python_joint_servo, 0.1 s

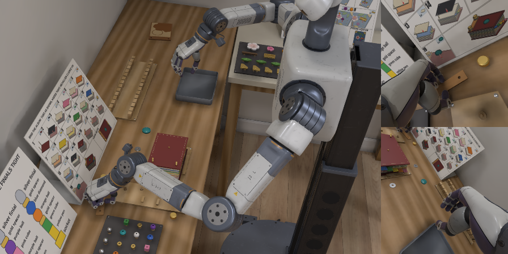R joints 25 70 -30 128 63 -62 18, 454 -263 173, 0 0 -100, 87 50 0, 31, tips 15 24 124, 21 70 126, 4 70 125, -12 70 121, -27 72 109. L joints 33 35 -41 83 20 -63 46, 631 279 -3, 0 0 -100, -98 -21 0, 10, tips 15 -28 107, 18 -63 108, 6 -44 67, -10 -40 59, -21 -40 54. Torso joints 734. Base. Camera 230 1342 1325, 9 -75 -66, -98 -17 6
right.servo_j([0.433, 1.229, -0.523, 2.230, 1.101, -1.091, 0.309])
right.gripper.move(0.031)
right.move_thumb(0.015, 0.024, 0.124)
right.move_index(0.021, 0.070, 0.126)
right.move_middle(0.004, 0.070, 0.125)
right.move_ring(-0.012, 0.070, 0.121)
right.move_little(-0.027, 0.072, 0.109)
left.servo_j([0.567, 0.608, -0.711, 1.455, 0.348, -1.102, 0.807])
left.gripper.move(0.010)
left.move_thumb(0.015, -0.028, 0.107)
left.move_index(0.018, -0.063, 0.108)
left.move_middle(0.006, -0.044, 0.067)
left.move_ring(-0.010, -0.040, 0.059)
left.move_little(-0.021, -0.040, 0.054)
torso.move(0.734)
base.move(0.000, 0.000, 0.000)

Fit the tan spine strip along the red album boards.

right.servo_j([0.436, 1.225, -0.524, 2.227, 1.101, -1.094, 0.307])
right.move_little(-0.028, 0.072, 0.109)
left.servo_j([0.567, 0.604, -0.712, 1.451, 0.342, -1.102, 0.811])
left.gripper.move(0.000)
left.move_thumb(0.017, -0.034, 0.103)
left.move_index(0.019, -0.054, 0.104)
left.move_middle(0.006, -0.044, 0.065)
left.move_ring(-0.010, -0.041, 0.057)
left.move_little(-0.021, -0.040, 0.052)
